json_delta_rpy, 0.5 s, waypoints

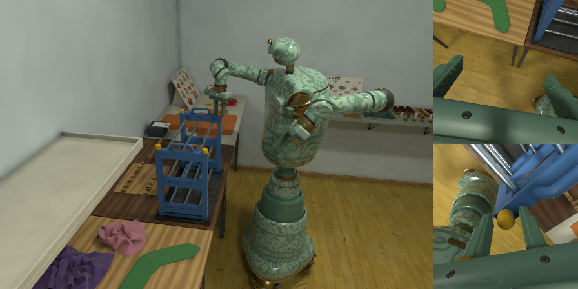R 387 -39 371, 0 0 -100, 70 -72 0, 36. L 243 527 442, 63 0 -78, -18 -97 -15, 110. Base. Camera 610 1546 1004, -12 -88 -46, -99 12 2

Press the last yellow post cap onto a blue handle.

{"right": {"position": {"x": -1.2, "y": -2.1, "z": 18.2}, "rotation": {"roll": 0.1, "pitch": 0.4, "yaw": 0.4}}, "left": {"position": {"x": -0.5, "y": -0.4, "z": -0.2}, "rotation": {"roll": -0.2, "pitch": 0.2, "yaw": -0.4}}, "base": {"forward": 0.1, "left": 0.0, "turn_left": 0.0}}
